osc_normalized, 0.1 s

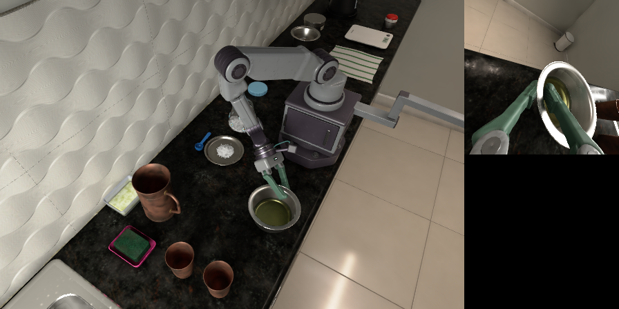R 306 27 926, 37 72 -58, 92 -19 35, 6. Camera 814 155 1690, -55 -34 -76, -52 85 1

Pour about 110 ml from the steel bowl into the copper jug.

[0.030, -0.050, 0.106, -0.005, -0.002, -0.057, 1.00]
